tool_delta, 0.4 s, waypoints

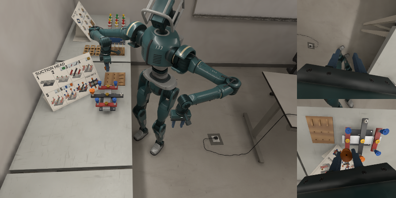R -234 864 1116, -1 100 0, 33 0 -95, 31. L 240 928 685, -1 100 -1, -100 -1 -8, 40. Base. Camera 1970, 5 72 69, 100 -7 0

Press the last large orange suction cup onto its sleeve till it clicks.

R554592533499500500491 L500500500500500500500 B500500500
